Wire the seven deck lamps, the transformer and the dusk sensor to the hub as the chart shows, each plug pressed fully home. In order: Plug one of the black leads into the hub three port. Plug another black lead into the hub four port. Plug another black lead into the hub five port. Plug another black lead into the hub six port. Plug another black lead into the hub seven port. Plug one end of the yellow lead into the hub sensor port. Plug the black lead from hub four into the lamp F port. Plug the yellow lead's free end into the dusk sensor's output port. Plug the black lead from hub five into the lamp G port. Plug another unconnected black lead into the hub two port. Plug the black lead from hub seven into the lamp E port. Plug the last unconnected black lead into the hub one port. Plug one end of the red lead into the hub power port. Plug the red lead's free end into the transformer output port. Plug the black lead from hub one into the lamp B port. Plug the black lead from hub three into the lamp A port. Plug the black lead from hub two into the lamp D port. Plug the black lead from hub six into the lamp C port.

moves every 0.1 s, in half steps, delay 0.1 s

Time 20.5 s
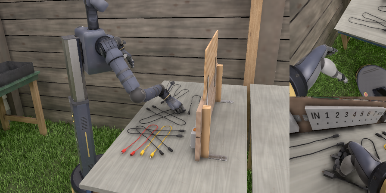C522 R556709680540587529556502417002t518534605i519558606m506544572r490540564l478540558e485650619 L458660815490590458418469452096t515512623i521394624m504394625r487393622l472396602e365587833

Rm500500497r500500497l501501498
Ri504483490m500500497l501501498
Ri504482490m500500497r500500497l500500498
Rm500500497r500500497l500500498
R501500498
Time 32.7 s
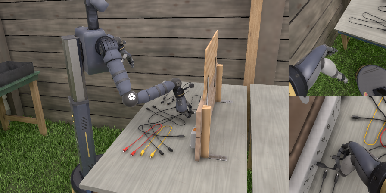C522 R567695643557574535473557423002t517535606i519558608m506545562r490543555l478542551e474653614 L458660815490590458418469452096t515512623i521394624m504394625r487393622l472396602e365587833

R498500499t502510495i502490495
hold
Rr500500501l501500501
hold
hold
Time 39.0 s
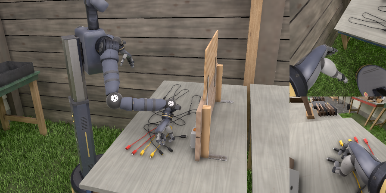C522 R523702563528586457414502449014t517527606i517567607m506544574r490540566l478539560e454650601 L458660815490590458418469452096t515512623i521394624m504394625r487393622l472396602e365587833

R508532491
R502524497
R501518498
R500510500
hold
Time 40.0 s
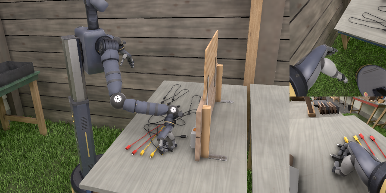C522 R525709560527586458415501448013t518527606i518567607m506544574r490540566l478539560e458652605 L458660815490590458418469452096t515512623i521394624m504394625r487393622l472396602e365587833

Rt500503500i500496500
Ri500496501
R500510500t499502500i500496501
Rt499502500i500496501
Rt499503500i500496501
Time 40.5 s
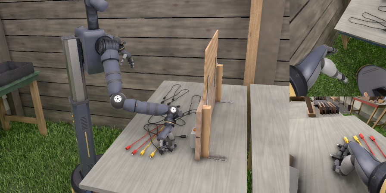C522 R525709560527586457415501448006t518532606i518562607m506544574r490540566l478539560e458652605 L458660815490590458418469452096t515512623i521394624m504394625r487393622l472396602e365587833

Rt500499500i500499500
Rt500507497i501492497m500500498r500500498l501500498
Rt501515492i503485492m500500497r500500497
Rt502521488i504481488m500500497l501500497
Ri504482489m500500497r500500497l501500497
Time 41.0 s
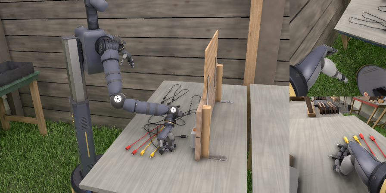C522 R525709560527586458415501448004t518533606i518559607m506544573r490540565l479539559e458652605 L458660815490590458418469452096t515512623i521394624m504394625r487393622l472396602e365587833

Rt502520489m500500497r500500497
Rm500500497l501500498
Rm500500497r500500497l500500498
hold
Rm500500497r500501497l500500498
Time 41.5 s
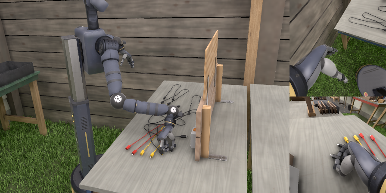C522 R526709560527586458415501448001t518535605i519558606m507544568r490540560l479539554e458652605 L458660815490590458418469452096t515512623i521394624m504394625r487393622l472396602e365587833

R500502500
R500494500m500500497r500501498l500501498
R500482500
R500466500504498498500t502516491i503485492m500501498r500501498
R500444507513492489500t501511494i502489495m500501498r500501498l500501498
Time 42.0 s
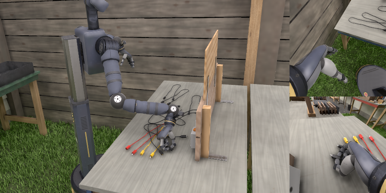C522 R526707560527587459415502448001t518535606i519558606m507544564r490541558l479540552e457652604 L458660815490590458418469452096t515512623i521394624m504394625r487393622l472396602e365587833

R500426516524484479500t501508496i502492497m500501498
R505420535535474472500t501510495i502491496r499501499l500501499e435488480
R513424557544468468500t501513493i502489494r499502500l500501500e438494491
R521440578544466468500t502515492i502487493e454506507
R528458594541466471500t502517490i502485492r500501500e470516519
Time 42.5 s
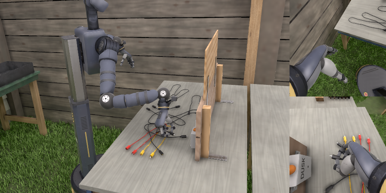C522 R528687571552585493431537437002t517534606i519558607m507545562r490543556l478542551e444649600 L458660815490590458418469452096t515512623i521394624m504394625r487393622l472396602e365587833

R534474604535468477500t503519488i504484490m500500501e487520525
R538486609527470481500t503520487i504482489e504520525
R541494611522472487500e515520525
R544500610515474490500e526518523
R549506609506478494500t503519488i504484490e539516521
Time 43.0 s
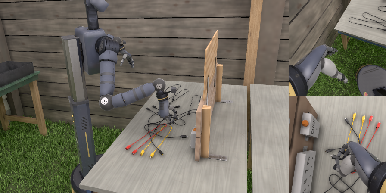C522 R538682602562572531459564435002t517534606i519558607m507545563r490543556l478542551e442654606 L458660815490590458418469452096t515512623i521394624m504394625r487393622l472396602e365587833

R554510604499480497500i504483490e552512519
R563514598494482499500t503516491i503486492m500500499e567510521
R569522588488486500500t502515491e575508523
R571536565486490501500t502513493i502488494e570504528
R564548541488494500500t502516491i503487493e557504529
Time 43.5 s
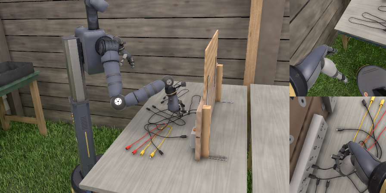C522 R554686629558573537471561426002t518534606i519558607m507545562r490543556l478542551e457657612 L458660815490590458418469452096t515512623i521394624m504394625r487393622l472396602e365587833

R544546519493498500500t502518489i503485491e535504523
R525538505t503520488i504483490e515504514
R510522499t503520487i504482489m500500501
Rt503519488i504484490
Rt502517490i503485492
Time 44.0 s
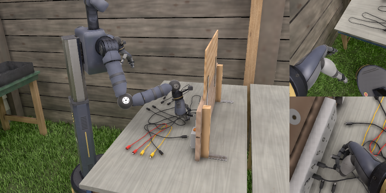C522 R563695633557575535472557423002t518535606i519558607m507545562r490543556l478542551e466658617 L458660815490590458418469452096t515512623i521394624m504394625r487393622l472396602e365587833

Rt501513493i502488494m500501499r500501499l500500499
R501500498t501510495i502491496
R512500495501502498500m500500499
R524500491499504497500l501500501
R527500490499504497500
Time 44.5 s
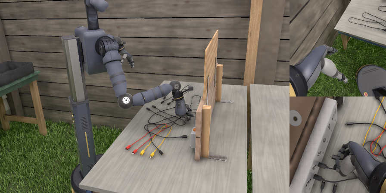C522 R565696632558574534472558423003t517534606i519558607m507546562r490544555l478542550e467658618 L458660815490590458418469452096t515512623i521394624m504394625r487393622l472396602e365587833

R527500490
R521500492
R515500495
R509500496
R511498497
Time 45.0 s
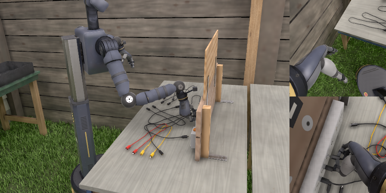C522 R570696630559574534471558424003t517534607i520558607m507545562r490544555l478542551e471657619 L458660815490590458418469452096t515512623i521394624m504394625r487393622l472396602e365587833

R511498497
R515496498t502512494i501490495m500500501r500499500
R518496497t502514493i501488494
R521496496t503516491i502486492
R522498494t504517490i504484491
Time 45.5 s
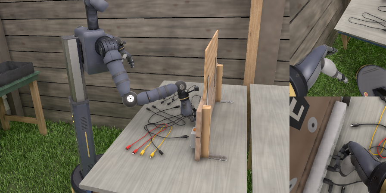C522 R573696629559574533471558424002t516535606i518558607m507545563r490543556l478542551e474657620 L458660815490590458418469452096t515512623i521394624m504394625r487393622l472396602e365587833

R522496494t505519489i504482489
R519496495t505520489i504481488
R515498498
R514496497
hold
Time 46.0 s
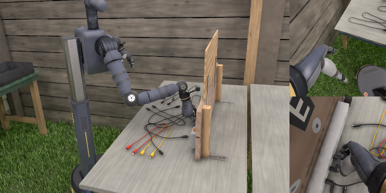C522 R574696629559574533471558424001t515536605i518558607m507545563r490543556l478542551e475656620 L458660815490590458418469452096t515512623i521394624m504394625r487393622l472396602e365587833

hold
R505498499
R500500500t505513494i503487492m500499503r500499502l500499501
R500500500t503501499i500499497m500498507r500498506l501498505
Rt502493501i499508500m500499507r500499506l500499506
Rt502492501i499509501m500500506r500498508l501498507
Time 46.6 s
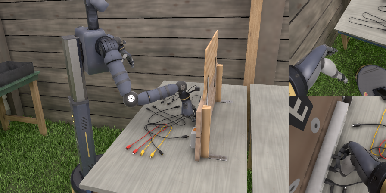C522 R574696629559574533471558424001t516535605i518559607m507544565r490542558l478541552e474656620 L458660815490590458418469452096t515512623i521394624m504394625r487393622l472396602e365587833

R498500499t502491502i499509501m500500502r500499505
R495496497t500495501i499504501m500500504
R489490496t500498500i500501500r500500502l500500501
R481478493500496500500t499500500i500499500
R474470494502490501500t500501500e478492471
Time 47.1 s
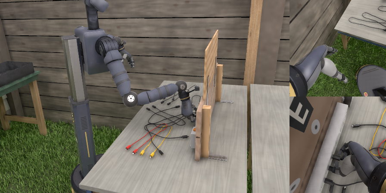C522 R573695629559574533471558424015t518526607i517568608m507543573r490540565l479539559e474656619 L458660815490590458418469452096t515512623i521394624m504394625r487393622l472396602e365587833

R466464498506476501500i500499500
R462464505509464501500
R456470516511452502500
R452478525510446503500
R452484534510442503500
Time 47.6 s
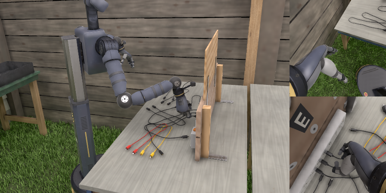C522 R563686630547572551491562422014t517527607i517567608m507544574r490540566l479539559e465654610 L458660815490590458418469452096t515512623i521394624m504394625r487393622l472396602e365587833

R451490539507442504500
R451492539502444504500e482480468
R452494541501444503500e487478471
R453494544501446503500e491480476
R455496545499446502500
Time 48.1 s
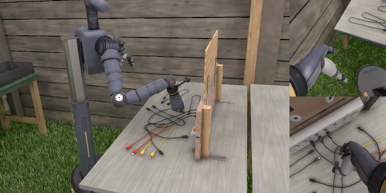C522 R548683641511570570529565430014t517527607i517567608m507544574r490540566l479539559e459649601 L458660815490590458418469452096t515512623i521394624m504394625r487393622l472396602e365587833

R454498547497446498500
R453500549495448497500
R454500547494448494500
R454502550493448491500
R453504551493450489500
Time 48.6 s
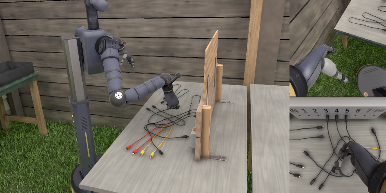C522 R534682653478573564561562451014t517527607i517567608m507544574r490540566l479539559e458645597 L458660815490590458418469452096t515512623i521394624m504394625r487393622l472396602e365587833

R453504551494450487500
R453504551496450484500
R451506550498452480500
R451510550501452479500
R451512550504452477500
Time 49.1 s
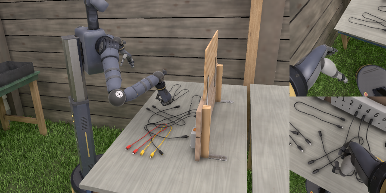C522 R520684667463581545585549483014t517527607i517567608m507544574r490540566l479539559e457643595 L458660815490590458418469452096t515512623i521394624m504394625r487393622l472396602e365587833

R454516550506454474500
R453520549509454473500
R457528544514454473500
R463538539516456472500
R471546529520458475500
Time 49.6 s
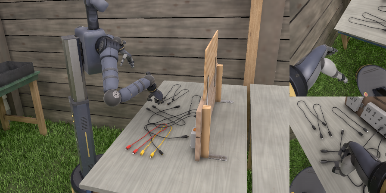C522 R507690679465587534593527527014t517527607i517567608m507544574r490540566l479539559e450642593 L458660815490590458418469452096t515512623i521394624m504394625r487393622l472396602e365587833

R478548522523462477500
R488540512520472482500
R495528504513482489500
R499516502508492495500
hold
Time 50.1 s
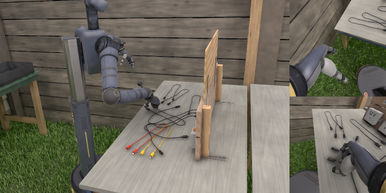C522 R502700685470587539582503557014t517527607i517567608m507544574r490540566l479539559e451638590 L458660815490590458418469452096t515512623i521394624m504394625r487393622l472396602e365587833

hold
hold
R493514512500504500500
R486530524499506502500
R487534522
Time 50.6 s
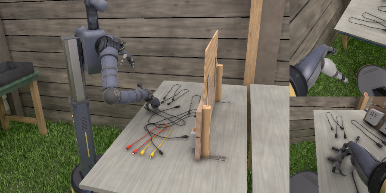C522 R502701685471587540582501557014t517527607i517567608m507544574r490540566l479539559e450639591 L458660815490590458418469452096t515512623i521394624m504394625r487393622l472396602e365587833

R491530511
R498524503
R500520500
hold
R499508497500500500500
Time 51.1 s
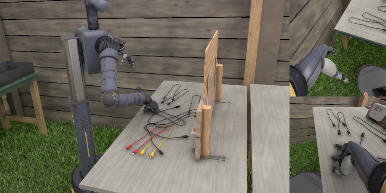C522 R500709689471587540583502555013t517527607i517567607m507544574r490540566l479539559e447644595 L458660815490590458418469452096t515512623i521394624m504394625r487393622l472396602e365587833

hold
Rt499500500
Rt499503500i500497501
Rt499504500i500496501
hold
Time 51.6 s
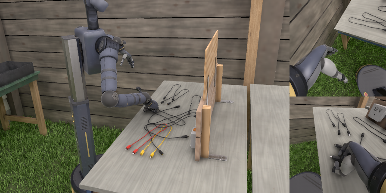C522 R500709689472587541583501555012t518528606i518565607m507544574r490540566l479539559e447644595 L458660815490590458418469452096t515512623i521394624m504394625r487393622l472396602e365587833

R497508498t500504500i500496500
Ri500496500
Ri501496501
Rt499502500i500496501
Rt499502499i500498499r500500499
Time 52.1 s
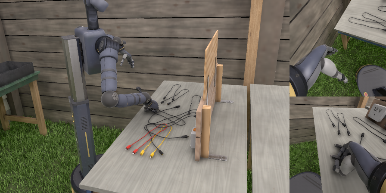C522 R500709689472587541583501555006t518532606i518560607m507544574r490540566l479539559e447644595 L458660815490590458418469452096t515512623i521394624m504394625r487393622l472396602e365587833

Rt501511495i502490495m500500498r500500497l500500498
Rt502519490i504483490m500500497l501500497
Rt502521489i504482489m500500497r500500497
Ri503483490m500500497r500500497l501501497
Rm500500497r500500497
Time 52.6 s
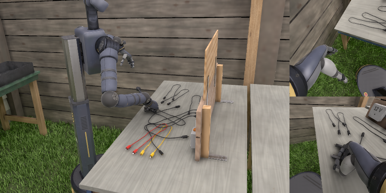C522 R500709689471587541583501555002t518534605i519557606m507544571r490540563l479539557e447644595 L458660815490590458418469452096t515512623i521394624m504394625r487393622l472396602e365587833

Ri504483490m500500497r500500497l500500498
Rm500500497r500500497l500500498
hold
R500500500m500500497r500501497l500501498
R500492500
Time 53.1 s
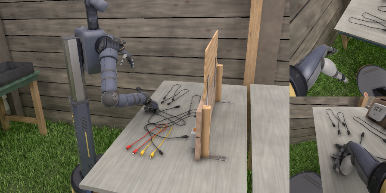C522 R500709689471587541583502555001t518534606i519558606m507544567r490540559l479540553e447644595 L458660815490590458418469452096t515512623i521394624m504394625r487393622l472396602e365587833

R500480500t502520488m500500497l500501498
R500468500499504502500t502516491i503485492m500501498r499501498
R497452501494510506500t501512494i502489495m500501497l500501498
R497440498487520511500t501508496i502492497
R497434489483532518500t501510495i502491496m500501499r500502499l500501499
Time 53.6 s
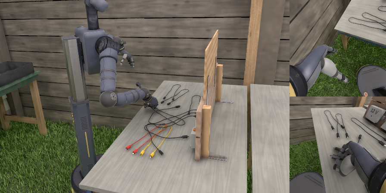C522 R499701689471587539586506551002t518534606i518558607m507545562r490542556l478541551e445644595 L458660815490590458418469452096t515512623i521394624m504394625r487393622l472396602e365587833

R501434479480542523500t501512493i502489494
R509440466480546525500t502515491i502487493
R518448455484548528500t502517490i502486492m500500501l500500501
R526460445489548526500t503519488i503484490
R531470440492550525500t503520487i504482489
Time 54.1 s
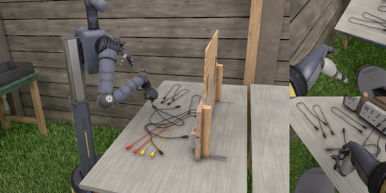C522 R501686682468587537595529515003t517534606i518558607m507546562r490543555l478542550e441649599 L458660815490590458418469452096t515512623i521394624m504394625r487393622l472396602e365587833

R535478437496550523500
R538482436498550520500t504521487i503481488
R538488436500552516500
R539494435501552514500
R541498436502552513500t503519489i503483490
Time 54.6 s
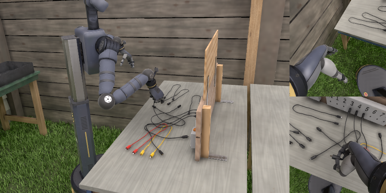C522 R512680664473582551581548466002t518534606i519557607m507545563r490543555l478542551e441650601 L458660815490590458418469452096t515512623i521394624m504394625r487393622l472396602e365587833

R541498438504554509500i503484490
R542500441504554505500t502515492i502487493m500500499l501500500
R544504442501554503500
R543506444499556502500t502513493i501489494
R544506445498558499500t502511494i500490495
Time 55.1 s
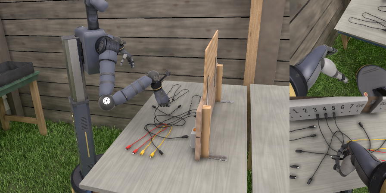C522 R523680649495579562554554436002t517534606i520557607m507545562r490543555l478542551e441654606 L458660815490590458418469452096t515512623i521394624m504394625r487393622l472396602e365587833

R545508448496558495500i501491496
R547510451494556494500t502513493i502489495m500500501e521516524
R548512454491558495500t502515492i502487493e532516524
R551512458489560496500t503517490i503486491
R553512462486560496500t503519489i503484490
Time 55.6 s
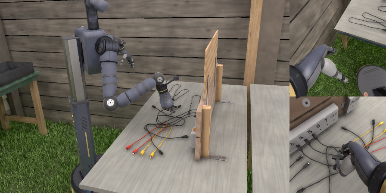C522 R539682634532581549509549413002t518534606i522557607m507545563r490543555l478542551e446659613 L458660815490590458418469452096t515512623i521394624m504394625r487393622l472396602e365587833

R556514464483558497500t504521487i500482488
R556520468483548497500t504522486
R554528472487536499500t503520488i504484490
R544538477491522499500t503522486i504482488
R536544482496510500500e524496507
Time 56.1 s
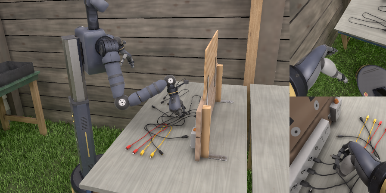C522 R555688624550584520471538412002t519534606i519557607m507545563r490543555l478542551e461662623 L458660815490590458418469452096t515512623i521394624m504394625r487393622l472396602e365587833

R523538488
R513526494
R504514498t503520488i504483490
Rt502516491i503487493m500500499l500500499
R500500500t501511494i501491496r500501499
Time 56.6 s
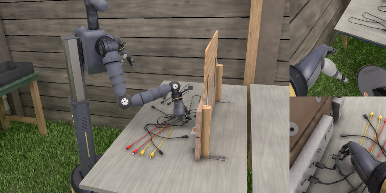C522 R559696622550584518469537412002t519534606i519557607m507545563r490543555l478542551e465662624 L458660815490590458418469452096t515512623i521394624m504394625r487393622l472396602e365587833

Rt501510495i502492496r500500499
hold
Rr500500501l500500501
hold
hold
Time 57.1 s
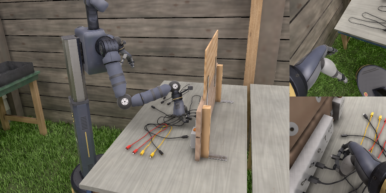C522 R559696622551584518469537412003t519534607i520557607m507545562r490544555l478542550e465662624 L458660815490590458418469452096t515512623i521394624m504394625r487393622l472396602e365587833

hold
hold
R512500495499504497500
R524500491499508495500
R528500489
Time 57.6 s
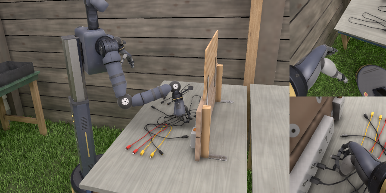C522 R561696621552584517468537413003t518534607i520557607m507545562r490544556l478542551e465662624 L458660815490590458418469452096t515512623i521394624m504394625r487393622l472396602e365587833

R527500490
R520500493
R515498495
R510498494
R509500496
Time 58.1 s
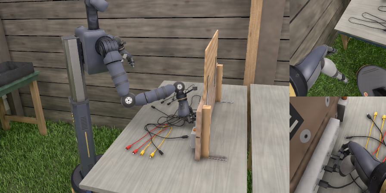C522 R567696619553583516467537413003t518534607i520557607m507545562r490544556l478542551e471660626 L458660815490590458418469452096t515512623i521394624m504394625r487393622l472396602e365587833

R513498498
R515498498t503513493i501489495m500500501l501500500
R518498497t503515492i501487493
R521498496501500498500t503517491i502485492
R522498494t504518490i502483490
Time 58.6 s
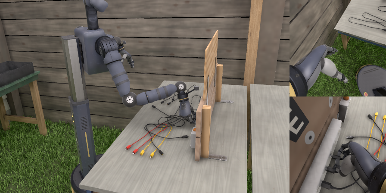C522 R569696618553584515466537413002t517535605i522558608m507545563r490544556l478542551e473660626 L458660815490590458418469452096t515512623i521394624m504394625r487393622l472396602e365587833

R521496496t505519489i501481486
R518498497t507520489
R516500496
hold
R511496497
